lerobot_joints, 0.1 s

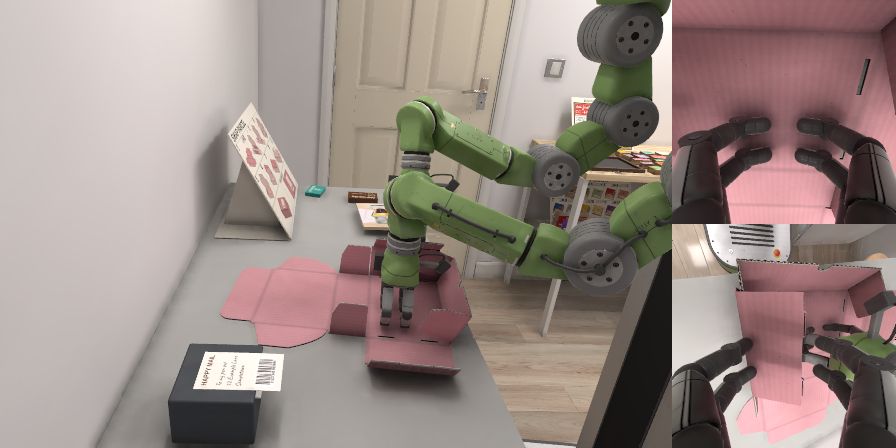R joints -6 -19 54 80 144 144 48, 442 -78 109, 0 33 -94, 3 94 33, 67, tips 18 -41 144, 18 42 144, -18 42 144, -18 -41 144. L joints -22 4 18 80 135 127 65, 468 39 0, 1 -1 -100, 3 100 -1, 24, tips 19 20 130, 18 -21 130, -18 -20 131, -18 20 131. Torso joints 742. Base. Camera 563 852 543, 3 -92 -40, -100 -6 6
{"right_j1.pos": -5.6, "right_j2.pos": -18.9, "right_j3.pos": 53.7, "right_j4.pos": 79.7, "right_j5.pos": 143.6, "right_j6.pos": 144.2, "right_j7.pos": 48.3, "right_grip.pos": 53, "right_thumb_x.pos": 18.4, "right_thumb_y.pos": -41.1, "right_thumb_z.pos": 144.2, "right_index_x.pos": 18.4, "right_index_y.pos": 41.8, "right_index_z.pos": 144.0, "right_middle_x.pos": -18.4, "right_middle_y.pos": 41.9, "right_middle_z.pos": 144.1, "right_ring_x.pos": -18.4, "right_ring_y.pos": -41.2, "right_ring_z.pos": 143.7, "left_j1.pos": -22.0, "left_j2.pos": 4.4, "left_j3.pos": 18.5, "left_j4.pos": 79.7, "left_j5.pos": 135.0, "left_j6.pos": 127.2, "left_j7.pos": 65.4, "left_grip.pos": 19, "left_thumb_x.pos": 18.6, "left_thumb_y.pos": 19.6, "left_thumb_z.pos": 130.2, "left_index_x.pos": 18.4, "left_index_y.pos": -20.6, "left_index_z.pos": 130.5, "left_middle_x.pos": -18.4, "left_middle_y.pos": -20.1, "left_middle_z.pos": 130.7, "left_ring_x.pos": -18.4, "left_ring_y.pos": 19.8, "left_ring_z.pos": 130.6, "t1.pos": 742.2, "forward.pos": 0.0, "left.pos": 0.0, "turn_left.pos": 0.0}

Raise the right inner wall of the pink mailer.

{"right_j1.pos": 1.4, "right_j2.pos": -21.5, "right_j3.pos": 58.8, "right_j4.pos": 76.6, "right_j5.pos": 141.4, "right_j6.pos": 147.9, "right_j7.pos": 38.9, "right_grip.pos": 54, "right_thumb_x.pos": 18.4, "right_thumb_y.pos": -42.3, "right_thumb_z.pos": 143.6, "right_index_x.pos": 18.4, "right_index_y.pos": 41.0, "right_index_z.pos": 143.9, "right_middle_x.pos": -18.4, "right_middle_y.pos": 41.2, "right_middle_z.pos": 144.0, "right_ring_x.pos": -18.4, "right_ring_y.pos": -39.6, "right_ring_z.pos": 144.2, "left_j1.pos": -22.0, "left_j2.pos": 4.9, "left_j3.pos": 16.3, "left_j4.pos": 79.1, "left_j5.pos": 136.3, "left_j6.pos": 124.8, "left_j7.pos": 66.9, "left_grip.pos": 31, "left_thumb_x.pos": 19.0, "left_thumb_y.pos": 21.4, "left_thumb_z.pos": 131.7, "left_index_x.pos": 18.4, "left_index_y.pos": -33.2, "left_index_z.pos": 137.6, "left_middle_x.pos": -18.4, "left_middle_y.pos": -19.3, "left_middle_z.pos": 131.7, "left_ring_x.pos": -18.4, "left_ring_y.pos": 22.6, "left_ring_z.pos": 134.1, "t1.pos": 741.1, "forward.pos": 0.1, "left.pos": 0.0, "turn_left.pos": 0.0}
